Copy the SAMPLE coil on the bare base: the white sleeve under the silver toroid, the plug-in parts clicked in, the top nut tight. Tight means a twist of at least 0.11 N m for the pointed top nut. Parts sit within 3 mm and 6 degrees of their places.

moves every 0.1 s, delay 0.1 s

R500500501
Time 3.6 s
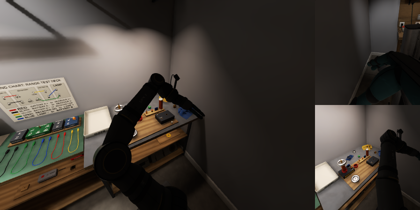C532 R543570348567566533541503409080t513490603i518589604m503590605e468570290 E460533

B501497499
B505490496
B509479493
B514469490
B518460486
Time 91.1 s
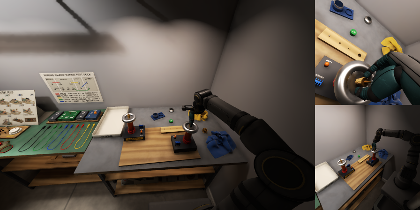C534 R551611362498596471508529595014t513521604i512558605m506536562e571563274 E497534

R496500499502426495500
R497500498503426496500e524534522
R498500497504426497500
R500501496505427498500
R501501496505427499500e508529523
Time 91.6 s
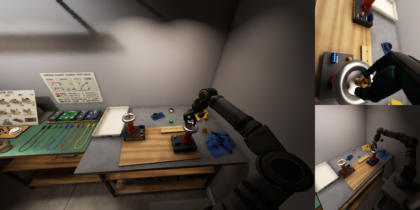C534 R550611362528595487427530561014t513521604i512558605m506536562e583577282 E497534

R501501496505430499500e503527524
R502500497505437500500
R502500498504447501500
R501500499502466501500
R500500500501483500500
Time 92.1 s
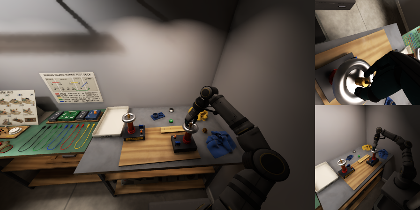C534 R551611361521594526411529465014t513521604i512558605m506536562e585587291 E497534

R500500500
hold
hold
Rt500502500i500498500
R500499500t500508500i501493500
Rt500502500i500498500
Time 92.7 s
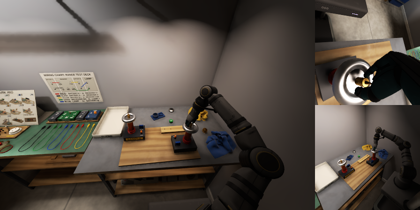C534 R551611361517594530417530452013t513521604i512557605m506536562e585588293 E497534

R500499500500501500500t501506499i501495499m500500499
R500500500499507500500t500502500i500497500m499500500
R499500501499515500500t500503500
R499500501498528499500t500501500i499500500
R498500502497539499500t501505498i501496498m500500499e503490487
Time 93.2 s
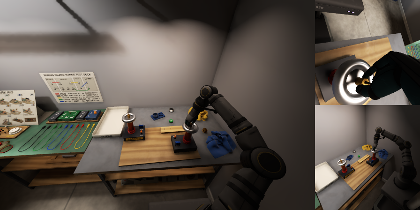C534 R551611361520594527413529461006t512526605i513553605m505536562e585587292 E497534

R498500503496552499500t501509497i501492497m501500497
R499499504495562500500
R500499505495569501500t501509498i501492498m500500497e495475478
R501499505496572502500m500500497e491473478
R502499505496573503500i501491498e486471478
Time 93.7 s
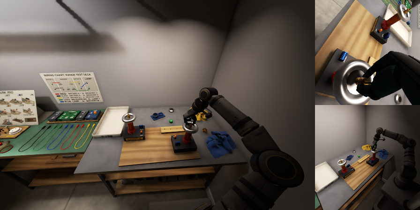C534 R550611361532595501409530528005t512527604i513552605m506536559e584580285 E497534

R502499504497574504500m500500497e480468478
R503500503498574505500e475467479
R505500502499574505500
R505500501500574505500t501509497m500500498
R505500500501574505500e461471487
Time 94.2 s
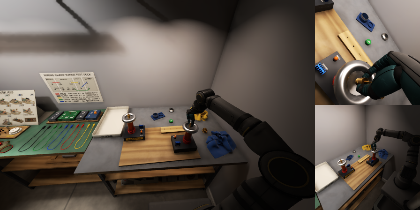C534 R551611362505595470490530595005t513527604i513552605m505537555e576567276 E497534

R505500499502574505500e459475491
R505500498503574505500m500501498e459480495
R504499497504574504500e461484499
R503499496505574503500e467490504
R502499496505573502500e477496509
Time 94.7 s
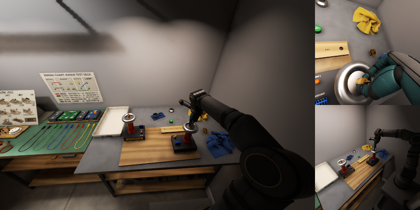C534 R551611361472595488579530554005t513527604i513552605m505538553e559556273 E497534

R500499495506573500500e486501515
R499499496505573499500e494505521
R498499496505571498500e498508526
R498499497504563498500e500510526
R498500497503553497500
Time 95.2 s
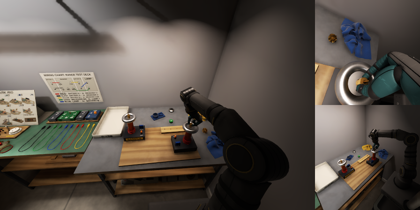C534 R551611361480595526586530459005t512526604i513552605m505538553e552556279 E497534

R499500498502534498500
R499500499501517499500
R500499499
hold
hold
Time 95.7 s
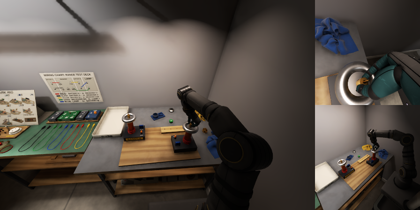C534 R551611361494594533564529429007t512525604i513552605m505538553e552559286 E497534

Rt501505499i501496499
Rt500501500i500501500
Rt500499500
R500499500500499500500t500499500i500502500
R501500501500493500500t500498500i500502500
R502500501499484501500t500497500i500503500
R503500501499472502500i500503500
R503499502498461502500i499503500m500499504e501492482
R503499502497448502500m500498506
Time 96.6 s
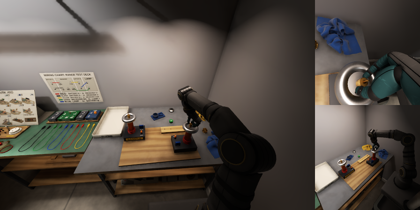C534 R551611361488594531575529440012t512522605i513555605m505538553e552558284 E497534

R502499503495438501500i500502500m500498506e502492477
R502500504495431501500
R501500505495428500500m500501503e509497482
R500500505495427499500t501499500m500501503e516501487
R499500504495426497500m500501503e527507492
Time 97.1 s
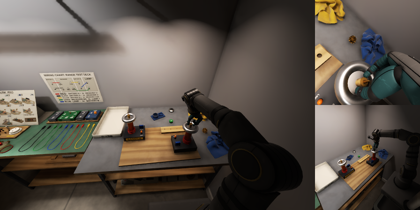C534 R551611361469595503594530519013t512521604i513558605m506535559e553555275 E497534

R498499504496426496500e535512497
R498499503497426496500e541518502
R497499503498426496500
R497500502499426495500
R496500500500426495500e539530514
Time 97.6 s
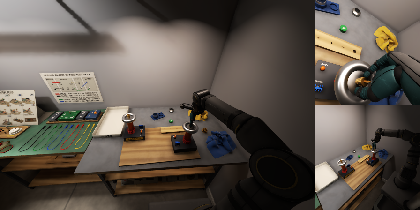C534 R551611362486595473538530587014t513521604i513558605m506536562e567560274 E497534

R496500499501427495500e536533517
R497500498502427496500e531535519
R498500497503427496500
R499500497504426497500
R499500496505426498500
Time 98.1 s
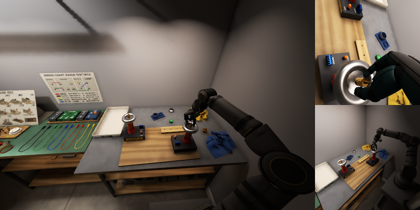C534 R550611361526595483434530569014t513520605i513558605m506536562e581574280 E497534

R500501496505427499500e509530524
R501501496505430500500e505528525
R502501497505437501500e501523523
R502500498504447501500
R501500499502466501500
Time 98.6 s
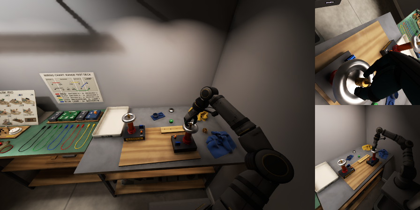C534 R550611361525595521407529479014t513520605i513558605m506536562e585586290 E497534

R501500500501483500500
hold
hold
hold
R500499500t500503500i500498500
Rt500505500i500493500
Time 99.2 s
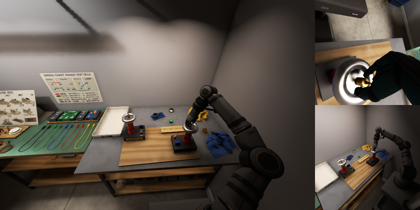C534 R551611361516594530417529452014t513520605i513558605m506536562e585588293 E497534

Rt500505500i500490500
R500500500500501500500t500505500i500496500
R499500500499507500500t500504500i499500500
R499500501499516499500t500501499i501497499
R499500502498528499500t500505498i501492498m500500499
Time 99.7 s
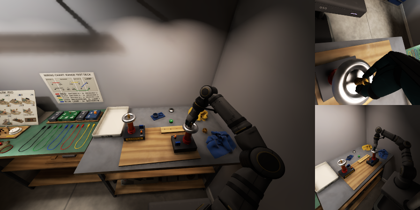C534 R551611361518594528415529456007t513525605i513553606m506537562e585588293 E497534

R498500502497539499500t501509497i502488496m500500497e503491487
R499499503496552499500t501511497i502488496
R499499504496562500500m500500497
R500499505496569501500m500500497
R501499505496572502500t502510497e490472477
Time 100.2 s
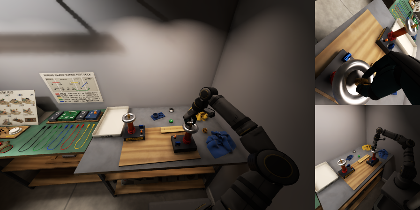C534 R550611361531595506406530518005t512526604i514551605m506537559e585582287 E497534

R503499504496573503500m500500497e485470478
R504499504497574504500e480469479
R504499503498574504500e474467479
R505500502499574505500m500500498e469467481
R505499501500574505500e464468484
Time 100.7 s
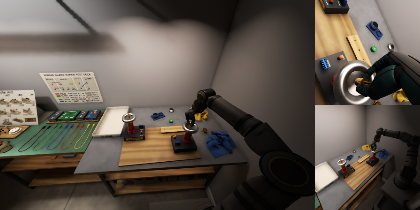C534 R551611362513595473470530591005t513526604i514551605m506537555e578569278 E497534

R505499499501574505500e460471487
R505499498502574505500m500501498
R505500497503574505500
R504499496504574504500
R502499496505574503500e468490505
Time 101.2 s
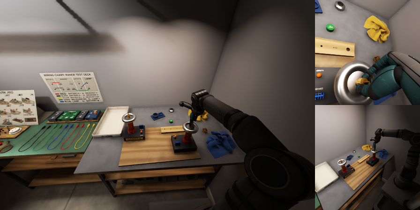C534 R551611362476595482565530570005t513526604i514551605m506538553e561557273 E497534

R501499495505574501500e479497510
R500499495505574500500e489502516
R499499495505573499500e495506522
R498499496505570498500e499508526
R497499497505563498500e501510526
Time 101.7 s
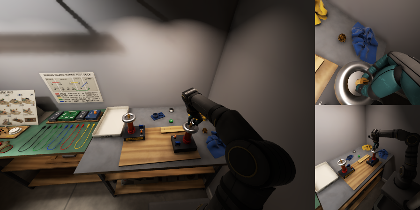C534 R551611361473595516594530486006t513526604i514551605m506538553e552556277 E497534

R497499498504553497500
R498499498502535498500
R499499499t502507498i500493498
Rt502504499i500496499m500500501
Rm500500502
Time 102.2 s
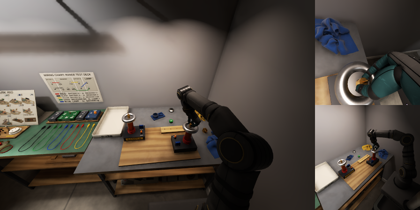C534 R551611361494594533565529429006t513526604i513551605m506538553e552559286 E497534

Rm500499503
Rt501503499i500496499m500500502
Rt500501500i500499500m500500499
Rt500499500i500501500
Rt500499500i500501500
R500500500500499500500t500498500i500502500
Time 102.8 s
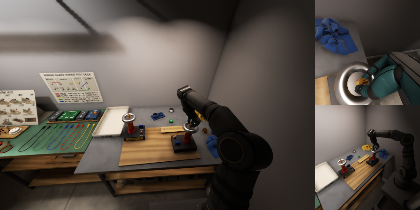C534 R551611361494594533564529429007t514525604i513552605m506537554e552559286 E497534

R501500501500493501500t500498500i500503500
R502500501499485501500t500496500i500504500
R503500501498472501500t500498500i500504500m500500502
R502499502498461502500m500500505
R502499502497448502500t499500500e500491477
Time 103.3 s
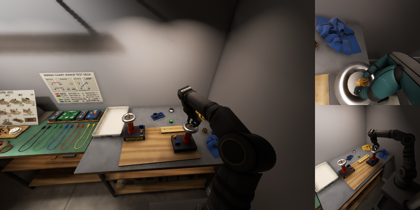C534 R551611361488594531574529440013t514521604i513556605m506537553e552558284 E497534

R502499503496438502500m499500505
R503500504495431500500m499500504
R502500505494428499500m500499503e507496482
R500500505494427498500m500499503e516501487
R499500504495426498500m500500502e527506492
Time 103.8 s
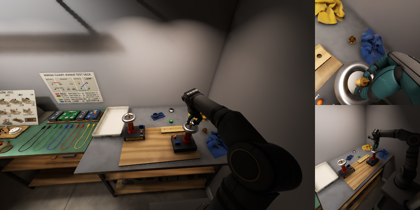C534 R551611361470595504594529518014t513521604i513558606m505537560e552555275 E497534

R498499504496426497500e535511497
R498499503497426496500e541517502
R497499502498426495500
R497500502499426495500
R496500500500426495500e540530514
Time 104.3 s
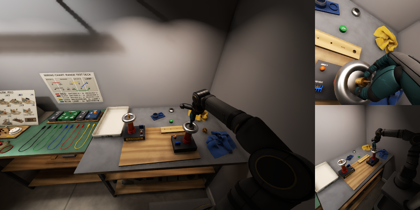C534 R551611362490595472529530591014t513521604i513558606m505537562e566560273 E497534

R496500499501427495500e536533518
R497500498502427496500
R498500497503427496500
R498500497504426497500
R499501496505426497500e514532524
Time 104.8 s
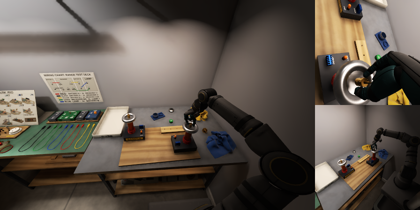C534 R550611361523595480442530576014t513521604i513558606m505537562e581573280 E497534

R500501496505427499500e510531525
R502501496505430500500e505528525
R502500497504437501500e500521523
R502500498503447501500
R501500499502466500500
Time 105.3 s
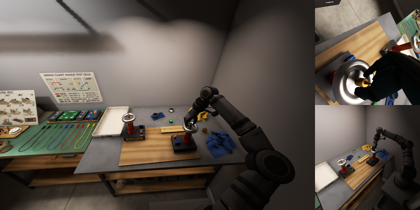C534 R550611361527595518405529487014t513521604i513558606m505537562e585585290 E497534

R501500500501483500500
hold
hold
hold
Rt500503500i500497500
Rt500505500i500494500
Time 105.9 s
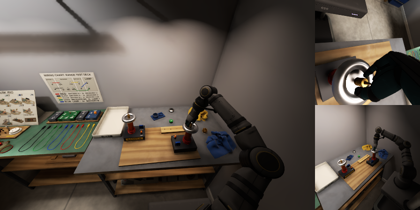C534 R551611361516594529417529452014t513521604i513558606m505537562e584588293 E497534

Rt500505500
R500500500500501500500t500505500i500494500
R500500501500507500500t500504500i500495500
R499500501499516499500t500503499i500496499
R499500502498528499500t500507498i501492497m500500498
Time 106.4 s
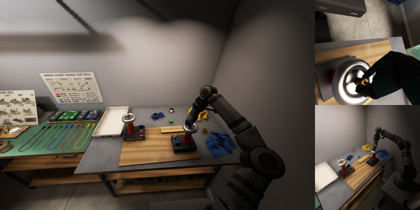C534 R551611361518594529415529456007t513525605i513552606m505537562e585587293 E497534

R499500503497539499500t501511496i502489495m500500497e502490487
R499500503497552499500
R499499504496562500500t502511497i502489497m500500497
R500499504495569501500m500500497e494475477
R501499505496572502500e490472478
